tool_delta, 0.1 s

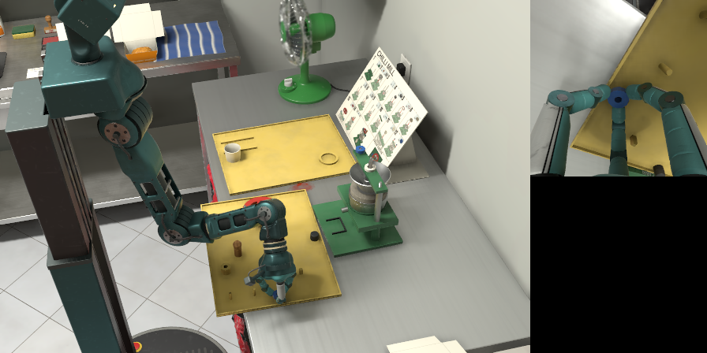R -20 1323 1089, 0 100 0, -18 0 98, 21, tips 0 -20 152, 16 9 152, -15 9 152. Base. Camera 1356, -3 64 77, 100 4 0

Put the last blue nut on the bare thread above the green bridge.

R479502466500500491485t500509496i486493493m514493493 B500500500
